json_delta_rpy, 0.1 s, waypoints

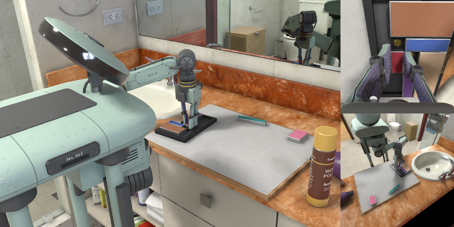R 589 119 48, 0 0 -100, -18 98 0, 22. Base. Camera -269 -825 673, 57 71 -42, 76 -65 -6

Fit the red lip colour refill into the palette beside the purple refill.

{"arm": {"position": {"x": -0.2, "y": -0.3, "z": -0.3}, "rotation": {"roll": 0.2, "pitch": 0.1, "yaw": -0.6}, "grip": 0.23}, "base": {"forward": -0.1, "left": 0.3, "turn_left": 0.0}}
